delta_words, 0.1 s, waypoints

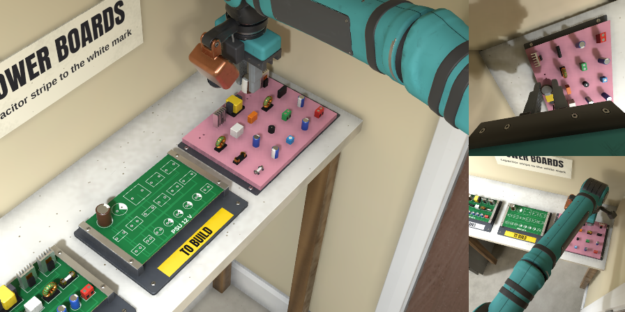R 49 827 956, 5 100 6, 73 0 -69, 20. Camera 873, 2 73 68, 100 -3 0

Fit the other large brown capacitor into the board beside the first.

R left 40 up 20 near 80 cw 45 close 20
